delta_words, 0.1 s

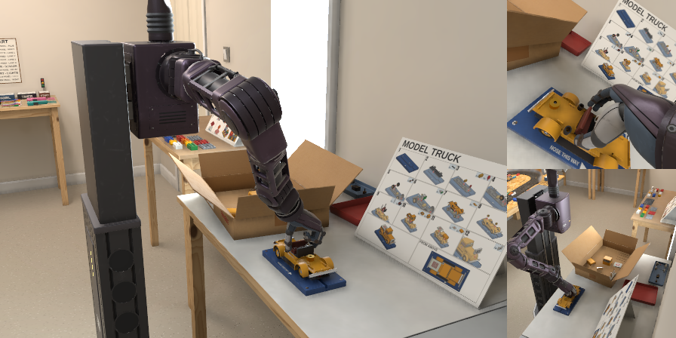R 108 511 1112, -9 98 19, 91 0 41, 52, tips 13 7 105, 20 71 105, 6 72 105, -8 34 55, -18 32 49. Base. Camera 575, 0 28 96, 100 1 0

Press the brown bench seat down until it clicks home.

R up 17 near 1 tipaway 1 open 1t500499500i500501500m500500500r500500500l500500500 B500500500
